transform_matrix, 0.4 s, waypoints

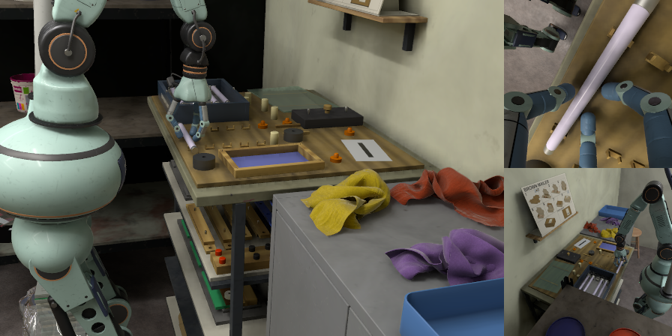R 276 16 33, -9 0 -100, 100 -2 -9, 33, tips 0 -24 146, 22 13 147, -21 13 146. Base. Camera -3 -1356 495, 29 88 -37, 95 -30 3
matrix: 0.022 0.996 -0.088 0.276 1.000 -0.022 -0.001 0.016 -0.003 -0.088 -0.996 0.033; gripper: 0.033; thumb: 0.000 -0.024 0.146; index: 0.022 0.013 0.147; middle: -0.021 0.013 0.146
base: 0.000 0.000 0.000

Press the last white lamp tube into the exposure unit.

matrix: 0.020 0.996 -0.089 0.275 1.000 -0.020 -0.002 0.016 -0.004 -0.088 -0.996 0.033; gripper: 0.024; thumb: 0.000 -0.020 0.146; index: 0.017 0.010 0.146; middle: -0.017 0.010 0.146
